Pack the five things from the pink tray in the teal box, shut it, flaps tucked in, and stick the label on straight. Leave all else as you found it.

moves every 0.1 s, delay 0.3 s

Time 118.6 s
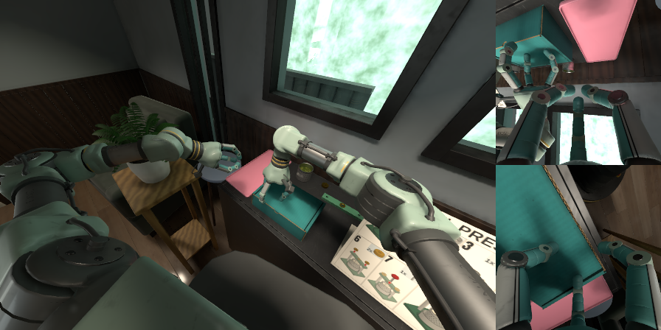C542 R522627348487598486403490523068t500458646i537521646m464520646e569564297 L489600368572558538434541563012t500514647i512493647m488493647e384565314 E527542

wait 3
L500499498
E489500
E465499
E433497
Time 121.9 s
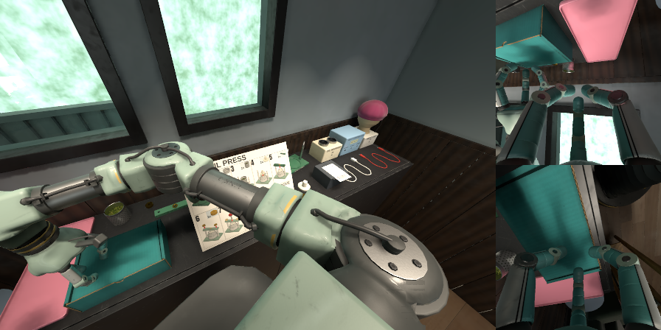C539 R400617292504600505467506406038t500472647i523513646m478513646e462556320 L368601265489558581418541460012t500514647i512493647m488493647e382567148 E457539

R502498501501499500500
hold
hold
R507493500505495502500
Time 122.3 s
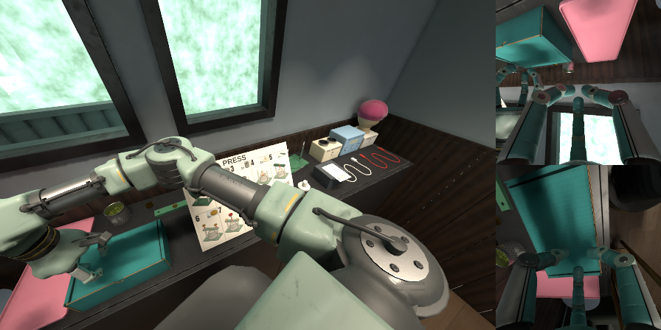C539 R402616293501599514476513404032t500475646i521512646m480512646e463553321 L368601265489558581418541459012t500514647i512493647m488493647e382567148 E457539

R512488499510489503500
R515484499514485504500
R516483499515483504500
R516484500516483505500
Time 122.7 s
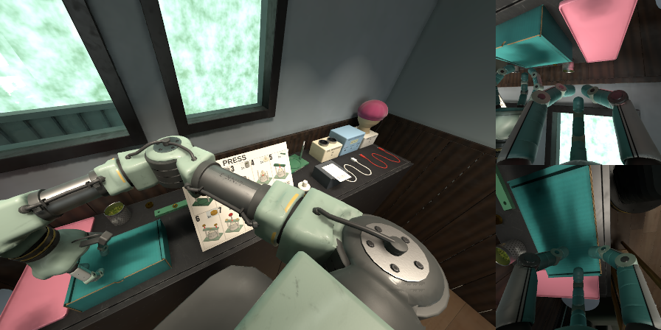C539 R403615294499599517479516404036t500474647i522513647m478513647e463553321 L368601265489558581418541460012t500514647i512493647m488493647e383567148 E457539

R516484500516483505500
R517484500516483504500
R516484500516483504500
R516485501516483504500
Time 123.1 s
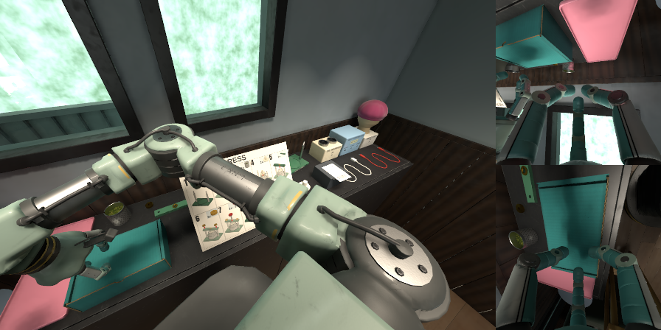C539 R407610294490594533496532405036t500474647i522513647m478513647e464547323 L368601265489558581418541460012t500514647i512493647m488493647e382567148 E457539

R515488503516483504500
R513490505516483504500
R512493507516483504500e504499505
R511497508516483505500
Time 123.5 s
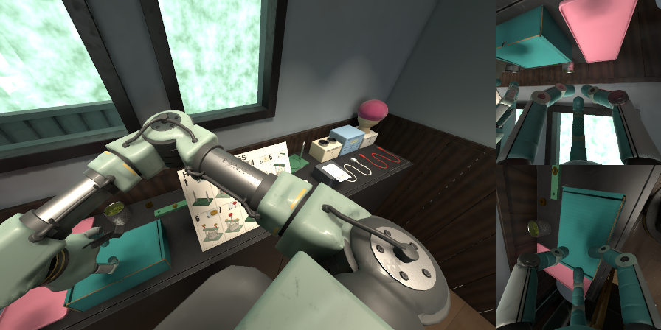C539 R411605294477586546512549414036t500474647i522513647m478513647e465540323 L368601265489558581418541460012t500514647i512493647m488493647e382567148 E457539

R510500510516483505500
R508502512516483505500
R507503514516483504500
R507505514515483504500
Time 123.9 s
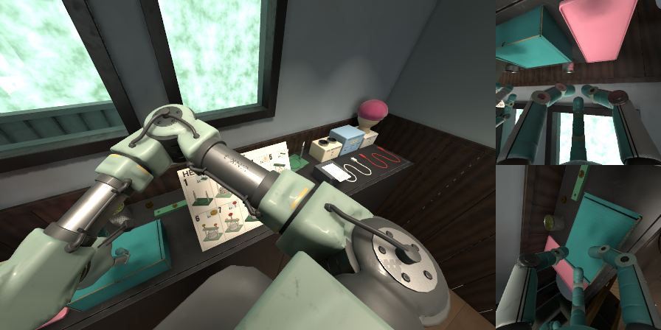C539 R414603297463575555525565428036t500474647i522513647m478513647e467538325 L367601266489558581418541460012t500514647i512493647m488493647e382567148 E457539

R506506515516483504500
R506507515516483505500
R506506514515483504500e514524518
R505504510511488503500e512521515
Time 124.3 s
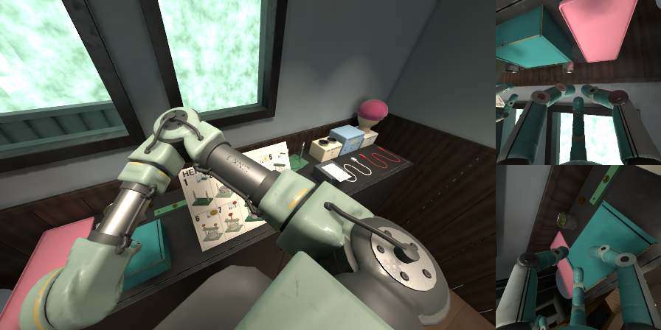C539 R416604302448562559533578447036t500474647i522513647m478513647e469541328 L367601266489558581418541460012t500514647i512493647m488493647e382567148 E457539

Re507512509
hold
hold
hold
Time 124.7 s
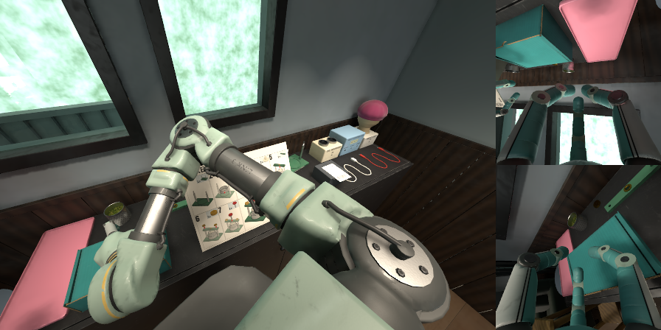C539 R417606306436551557538586466036t500474647i522513647m478513647e473547333 L367601265489558581418541460012t500514647i512493647m488493647e382567148 E457539

hold
B499497497
B495490490
B489479479
